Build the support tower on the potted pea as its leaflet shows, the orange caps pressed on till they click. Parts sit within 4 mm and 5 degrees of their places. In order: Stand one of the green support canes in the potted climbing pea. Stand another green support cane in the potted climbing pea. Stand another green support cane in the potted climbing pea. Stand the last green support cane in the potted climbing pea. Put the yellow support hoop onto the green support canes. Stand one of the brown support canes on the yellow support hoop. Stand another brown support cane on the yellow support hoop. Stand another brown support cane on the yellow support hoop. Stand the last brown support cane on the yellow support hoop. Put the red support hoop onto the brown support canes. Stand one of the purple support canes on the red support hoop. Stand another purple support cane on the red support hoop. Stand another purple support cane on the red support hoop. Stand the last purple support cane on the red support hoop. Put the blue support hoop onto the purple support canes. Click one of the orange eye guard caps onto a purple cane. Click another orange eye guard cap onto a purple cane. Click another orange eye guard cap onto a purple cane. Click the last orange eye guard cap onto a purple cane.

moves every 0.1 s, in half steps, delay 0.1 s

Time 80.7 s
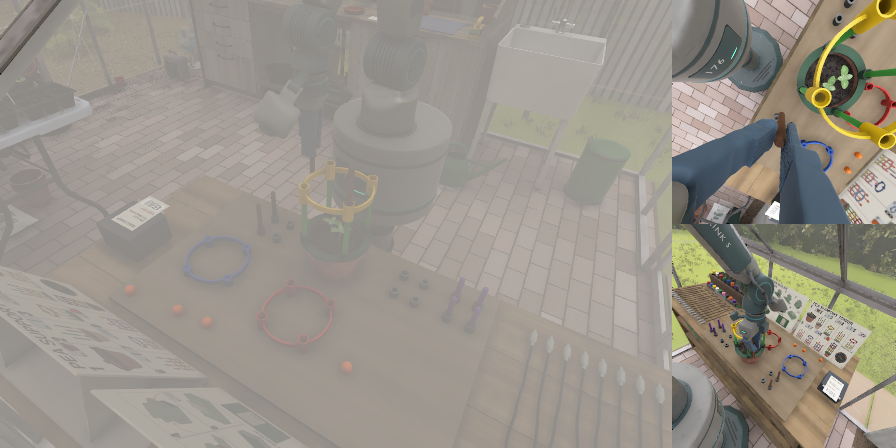C541 R491611439499600499473498404010e531481493

R572428473
R572432466
R571442453
R568454439
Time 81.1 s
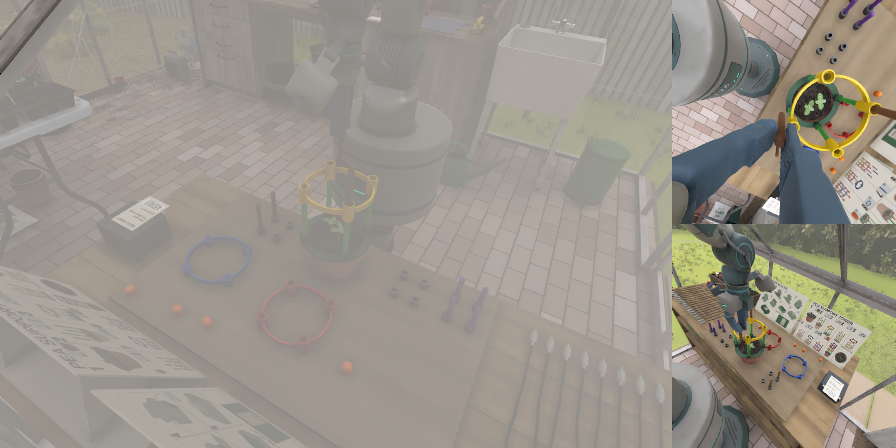C541 R506596433499600499473498404010e540480505

R560466429498500499500
R552478431
R537492450
R522504469
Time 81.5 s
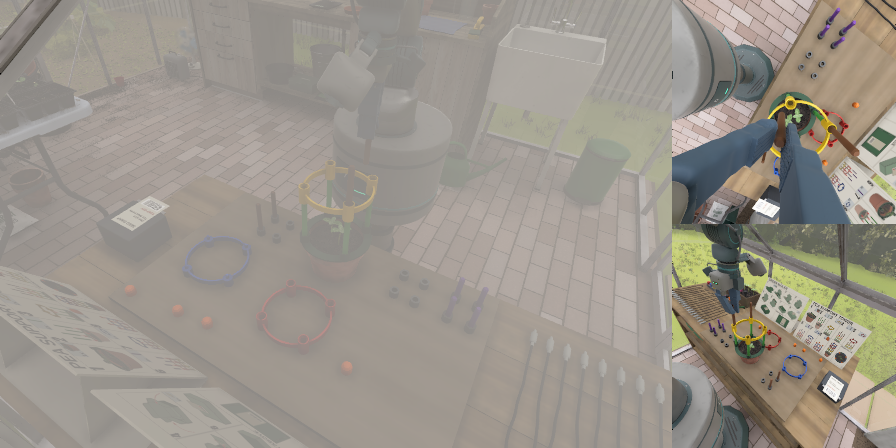C541 R519590418499600499473498404010e539480501

R511512486
R504512498
hold
R501500503
